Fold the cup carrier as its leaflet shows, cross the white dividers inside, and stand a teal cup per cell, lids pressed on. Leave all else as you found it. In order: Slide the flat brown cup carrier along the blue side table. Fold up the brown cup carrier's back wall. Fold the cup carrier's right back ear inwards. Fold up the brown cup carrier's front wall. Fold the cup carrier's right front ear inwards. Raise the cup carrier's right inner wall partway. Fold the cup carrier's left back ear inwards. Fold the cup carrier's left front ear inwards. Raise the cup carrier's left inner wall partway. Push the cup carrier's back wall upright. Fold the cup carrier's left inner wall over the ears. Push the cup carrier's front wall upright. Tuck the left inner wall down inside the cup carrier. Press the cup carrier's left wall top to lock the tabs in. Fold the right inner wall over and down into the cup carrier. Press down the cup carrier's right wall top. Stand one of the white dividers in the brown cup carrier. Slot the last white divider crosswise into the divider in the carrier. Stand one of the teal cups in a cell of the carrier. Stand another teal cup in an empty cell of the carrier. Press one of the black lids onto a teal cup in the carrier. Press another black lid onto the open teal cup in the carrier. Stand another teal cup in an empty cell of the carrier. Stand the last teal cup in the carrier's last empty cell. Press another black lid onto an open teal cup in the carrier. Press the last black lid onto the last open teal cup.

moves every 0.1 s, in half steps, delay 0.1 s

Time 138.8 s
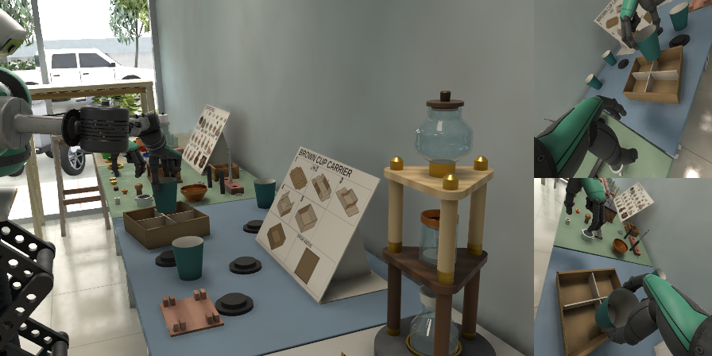C514 R417591623500600500525500597067t515507624i524588625m506589625r490542556l478542551e417534515 L381595677500600500403500523062t515492625i524415625m507415625r490460566l478461559e274555683

R417506559500496500500
R424516555500496500500
R445516539502496500500
R475510516
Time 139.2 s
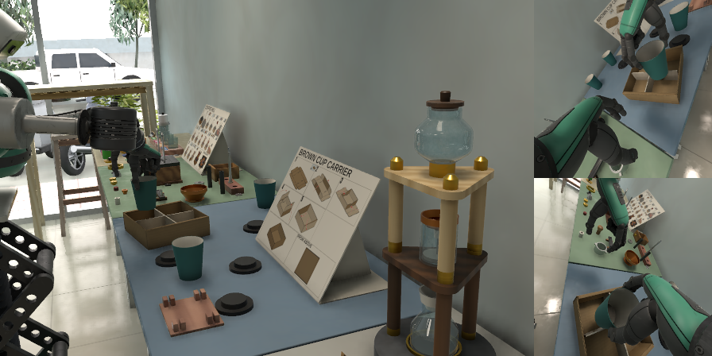C514 R401594635500600500522500597067t515507624i524588625m506589625r490542556l478542551e416537528 L381595677500600500403500523062t515492625i524415625m507415625r490460566l478461559e274555683

R496502502
hold
hold
R500522498
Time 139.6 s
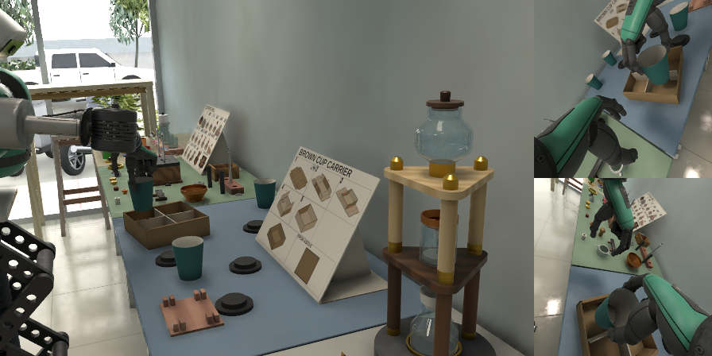C514 R400594635500600501522499597067t515507624i524588625m506589625r490542556l478542551e416537529 L381595677500600500403500523062t515492625i524415625m507415625r490460566l478461559e274555683

R500548498
R500560498
R500558500e495522507
R500552500e495518507
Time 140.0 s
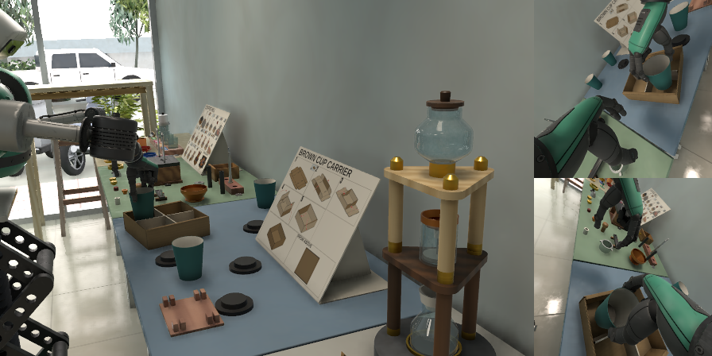C514 R400606635500600500522500597067t515507624i524588625m506589625r490542556l478542551e415542529 L381595677500600500403500523062t515492625i524415625m507415625r490460566l478461559e274555683

R498542498
R500532498
R500522500
R500512500
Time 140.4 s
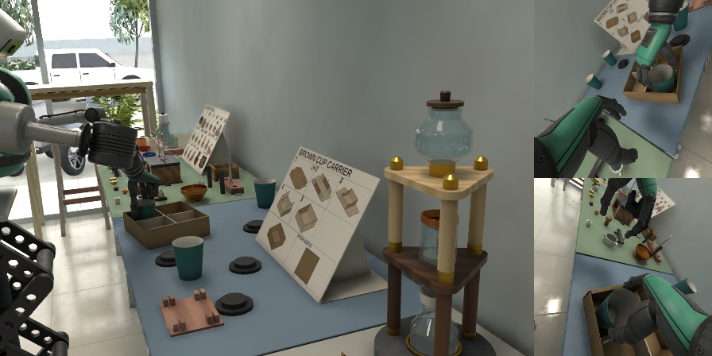C514 R400613635500600501522499598067t515506624i523587625m506588625r490542556l478542551e414546530 L381595677500600500403500523062t515492625i524415625m507415625r490460566l478461559e274555683

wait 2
R500508498498500500500t500510500i500496500m500496500r500501500
R500506498t500503500i500499500m500499500
R500504498t500499500i500501500m500501500r500499500
Rt500499500i500501500m500501500r500499500
R502502500t500498500i500502500m500502500
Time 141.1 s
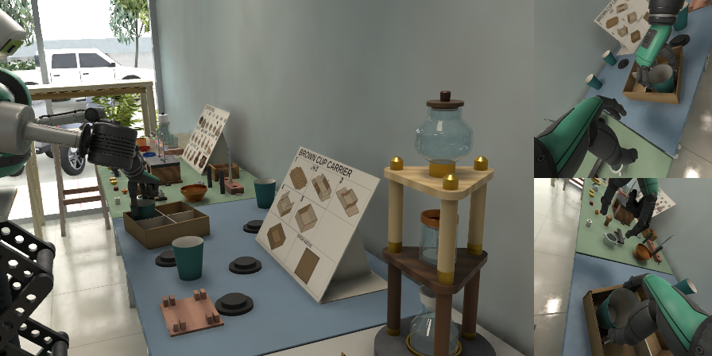C514 R400613635500600500522500598069t515505624i524588625m506590625r490542556l478542551e414546530 L381595677500600500403500523062t515492625i524415625m507415625r490460566l478461559e274555683

R502498500t500498500i500502500m500502500
R500496500t500494500i500506500m500505500r500500501l500499501
R500488500t500490500i500510500m500510500r500498503
R500454500t500487500i500512500m500513500r500499506l501498505
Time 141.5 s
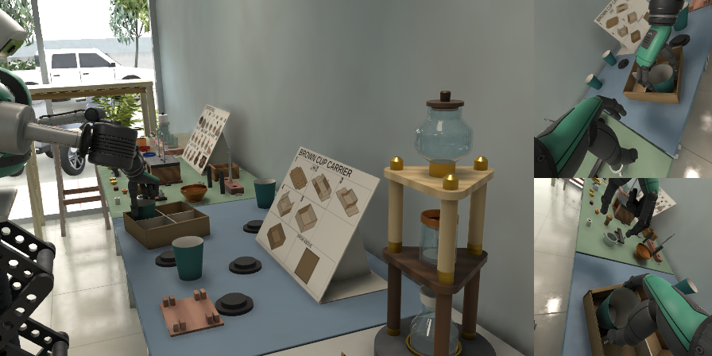C514 R400613635500600500522500598077t515501624i524593625m506593625r490542557l478542551e414546530 L381595677500600500403500523062t515492625i524415625m507415625r490460566l478461559e274555683

R505426492500502500500m500509500l501499503
R526444454500506500500r500500503l501498506
R549480413500508500500i500501500r500500502e510474409
R561498392500510500500r500500502l500499504
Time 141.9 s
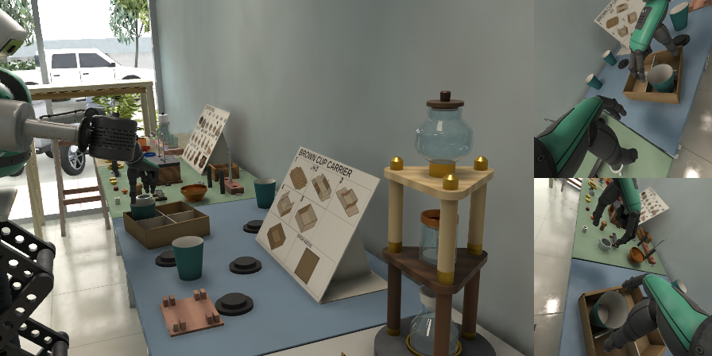C514 R404602628500600500525500597096t515490624i524603625m506604625r490540562l479539556e416539519 L381595677500600500403500523062t515492625i524415625m507415625r490460566l478461559e274555683

R562500388498510500500r500500502
R561500390498510500500r500500502
R561500392498512502500r500500502
R561500390498512502500e467478400
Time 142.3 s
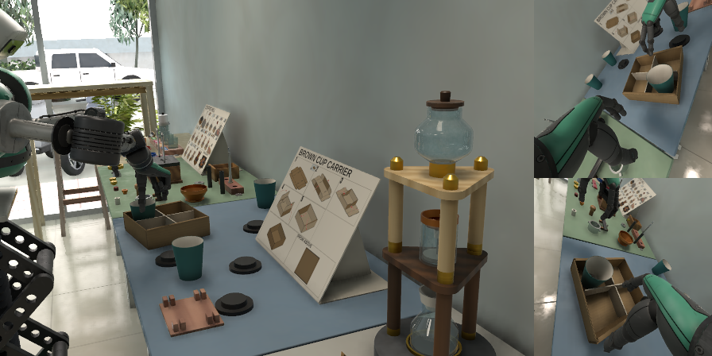C514 R419602601500600500534500594096t515490624i524604625m506604625r490540565l478539559e412537495 L381595677500600500403500523062t515492625i524415625m507415625r490460566l478461559e274555683

R561500390500510500500
R563498392500510500500
R561500392498512500500
R561500392498512500500
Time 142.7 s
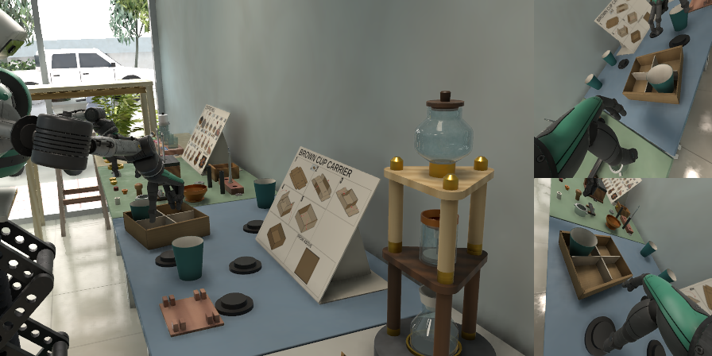C514 R432602577500600500542500591096t515490624i524604625m506604625r490540566l478539559e402533475 L381595677500600500403500523062t515492625i524415625m507415625r490460566l478461559e274555683

R561500392500510500500
R563498392500510500500
R557498399498510500500
R535500437498508500500
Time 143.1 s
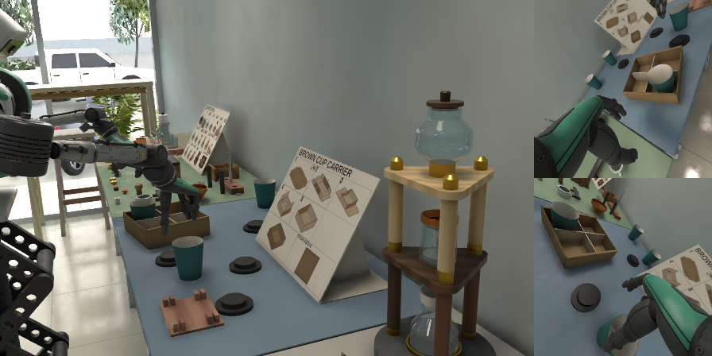C514 R444601557500600500548500588096t515490624i524604625m506604625r490540566l478539559e391532463 L381595677500600500403500523062t515492625i524415625m507415625r490460566l478461559e274555683

R512502479
R502500500
Re504492504
hold
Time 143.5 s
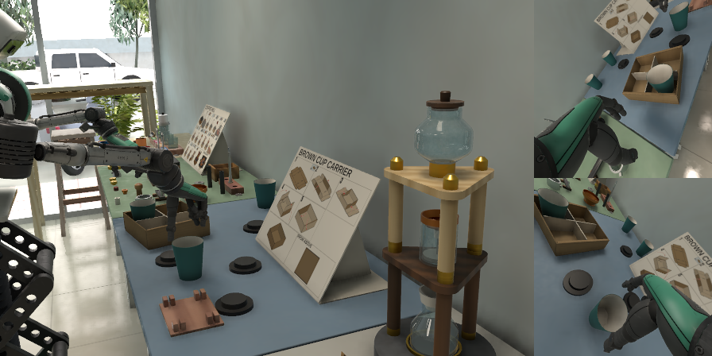C514 R447602551500600500550500587096t515490624i524604625m506604625r490540566l478539559e390531462 L381595677500600500403500523062t515492625i524415625m507415625r490460566l478461559e274555683

hold
R500520500
R500538502502498500500
R498540502
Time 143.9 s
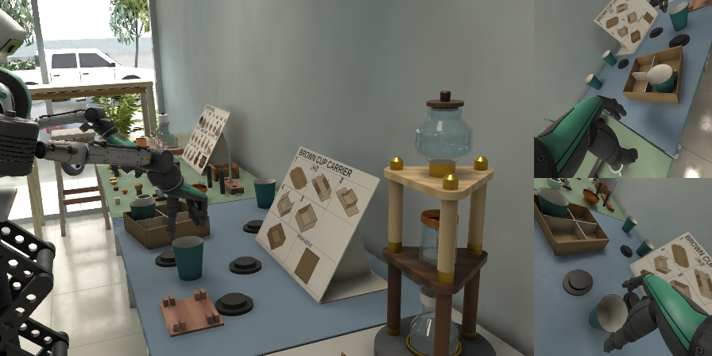C514 R447604551500600500550500587096t515490624i524604625m506604625r490540566l478539559e391532463 L381595677500600500403500523062t515492625i524415625m507415625r490460566l478461559e274555683

R500532500500500500500
R500528498
R498526500
R498516500
